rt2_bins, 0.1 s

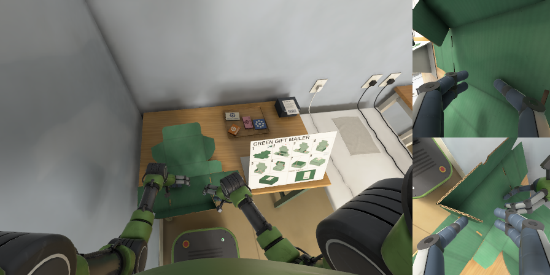R 326 -55 90, 24 55 -80, 42 69 59, 46, tips 0 -32 146, 12 31 147, -12 31 147. L 409 81 37, 1 -64 -77, 1 77 -64, 45, tips 0 31 145, 12 -31 147, -12 -31 147. Base. Camera 97 -10 1023, 51 -5 -86, -10 -99 0

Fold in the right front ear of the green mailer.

0 123 134 126 128 129 141 166 128 128 128 128 128 128 128 128 128 128 128 128 128 128 128 98 128 128 128 128 128 128 128 128 128 128 128 128
